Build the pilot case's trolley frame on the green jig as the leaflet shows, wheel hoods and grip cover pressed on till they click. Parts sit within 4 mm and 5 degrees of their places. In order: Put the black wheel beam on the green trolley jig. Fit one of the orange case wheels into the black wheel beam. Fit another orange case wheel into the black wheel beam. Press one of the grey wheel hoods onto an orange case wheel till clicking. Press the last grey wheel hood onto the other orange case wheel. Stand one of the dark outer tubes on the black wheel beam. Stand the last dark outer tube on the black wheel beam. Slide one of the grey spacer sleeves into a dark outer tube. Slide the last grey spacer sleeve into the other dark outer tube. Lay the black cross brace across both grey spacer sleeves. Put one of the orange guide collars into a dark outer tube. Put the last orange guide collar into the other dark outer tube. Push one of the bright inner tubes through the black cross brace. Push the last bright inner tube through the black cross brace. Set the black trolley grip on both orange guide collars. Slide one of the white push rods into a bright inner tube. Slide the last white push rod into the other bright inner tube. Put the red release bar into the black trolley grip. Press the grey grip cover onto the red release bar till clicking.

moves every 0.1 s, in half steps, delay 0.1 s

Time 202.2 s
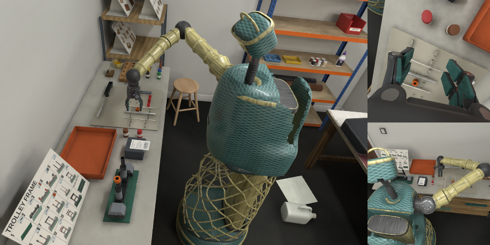C541 R451761587500600500400500492069e528663674

R498528603502508501500e559526538
R496530602502508501500e555526533
R499534602501508498500e553528532
R499540594501508498500
R499544580502508501500
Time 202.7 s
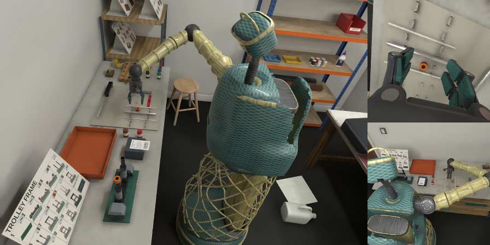C541 R450770616501600500400501499069e543671683

R499540549
R501532524
R501518506
hold
hold
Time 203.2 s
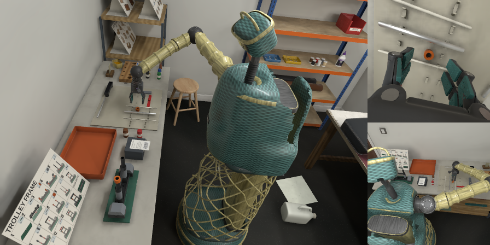C541 R450779626500600500400500502069e545673684

hold
hold
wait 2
R499498497
hold
hold
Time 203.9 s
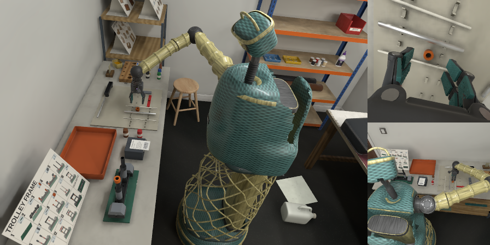C541 R450778626500600500400500502069e545673684

hold
R500518500500502500470
R500540500
R500558500
R501564498
R501556498500500500500
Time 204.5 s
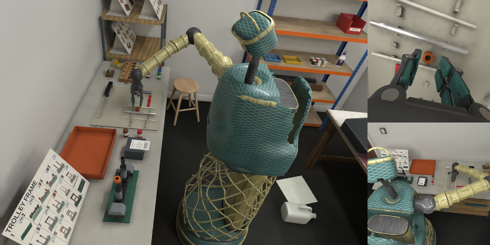C541 R450786626500600501400500503039e542675683

R501540498
R501524498
R501514498
hold
hold
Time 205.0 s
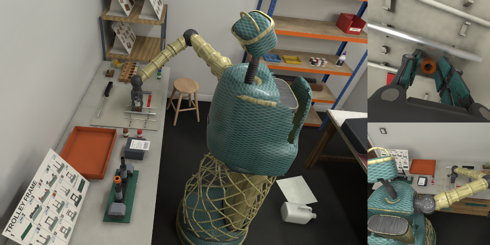C541 R450797626500600500400500503039e538677681

R500498500500500500478
hold
hold
hold
hold
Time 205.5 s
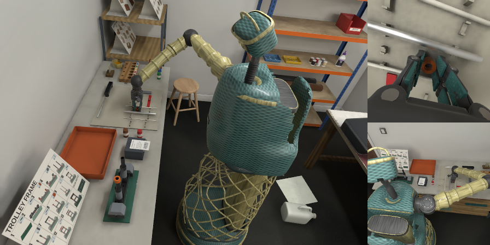C541 R450796626500600500400500503027e538677681

hold
R501478498
R502452497
R501426491e525484509
R500410481e522478507
R499408457e506474499
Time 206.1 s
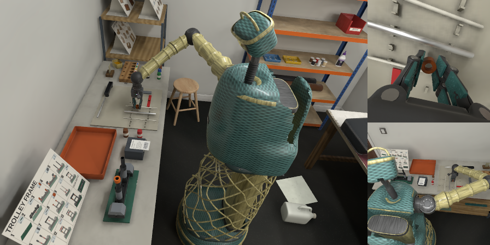C541 R450785625500600500400500503026e543674683

R498414432e485470490
R502430411
R502442401
R502456397
R502462394
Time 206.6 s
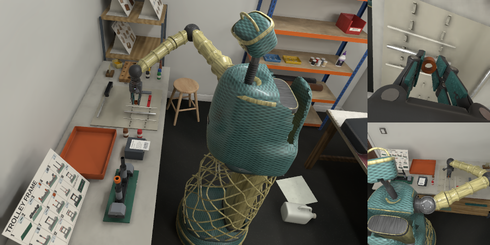C541 R450765604500600501400500503026e534665678

R503468392
R503472392
R501474391e436478452
R502474390e433480445
R501476391e435474442
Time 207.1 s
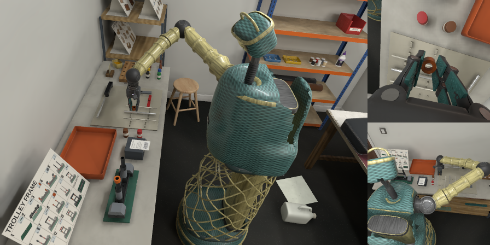C541 R451757575500600501400500503026e516658664

R501474391e435472435
R504474391e438478434
R504474391e438478429
R503476392e440478423
R501474391e444478421
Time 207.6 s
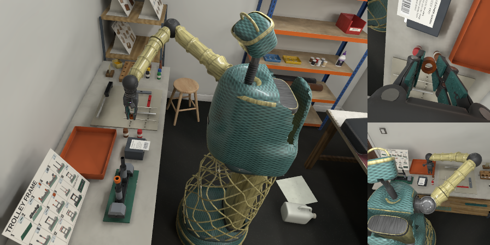C541 R451751545500600501400500503026e499650645

R501474391e447482420
R501474391
R503476392
R503476392
R504474391
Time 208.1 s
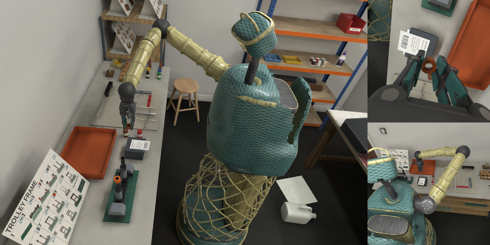C541 R452744516500600501400500503026e485645621

R502474390
R501476391
R503478392e470494410
R503480392e472500406
R503482392
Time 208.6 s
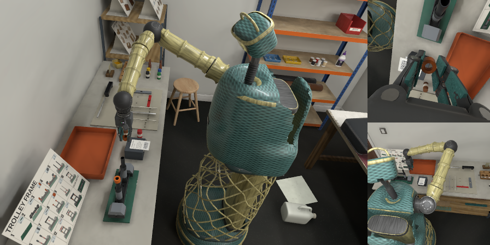C541 R453737486500600501400500503026e476642595

R502492397500500500500
R503502407
R502516435
R499522468
R501516491
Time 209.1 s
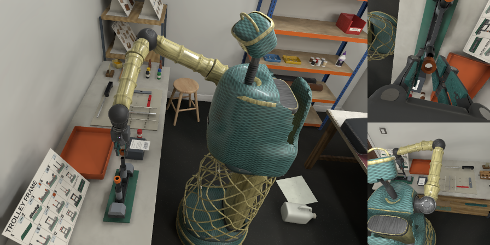C541 R453738463501600502400501503026e472644576

hold
hold
R500500500
hold
hold
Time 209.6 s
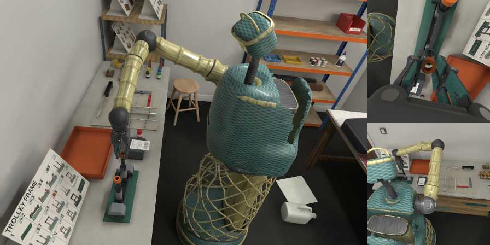C541 R453739462500600501400500503026e472644575

R501500503
hold
hold
R500500500
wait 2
R500508500
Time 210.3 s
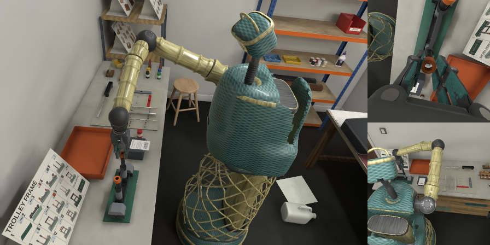C541 R453739463500600501400500503026e472644576

R500514500498500499500
R500516500
R499514502
R500514500
R501514498
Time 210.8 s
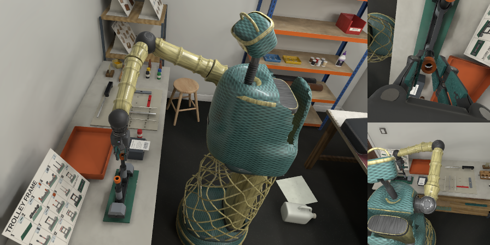C541 R453743463501600500400501503026e471646576

R501514498
R500512500
R500506500499500502500
hold
hold
